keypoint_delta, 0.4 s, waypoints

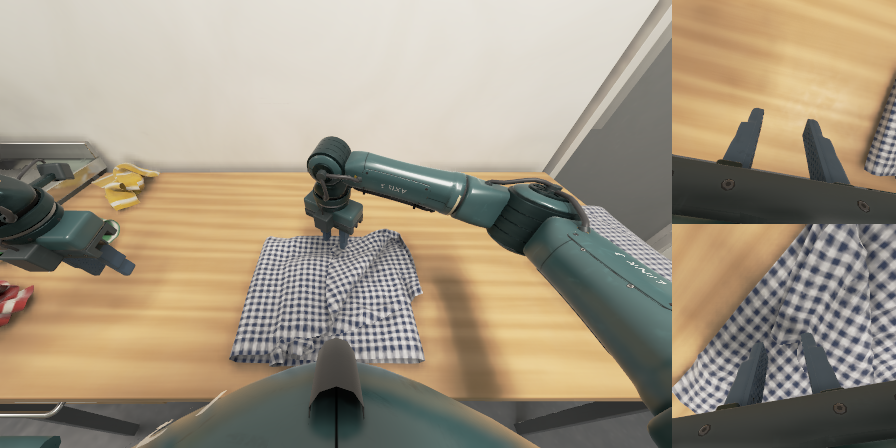R -2 392 368, 4 99 10, 84 2 -54, 34. L -372 314 231, 0 98 18, 100 0 0, 40. Base. Head 0 43. Camera 1280, 0 68 73, 100 0 0

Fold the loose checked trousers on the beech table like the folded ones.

R502536503500500500500500500 B500500500
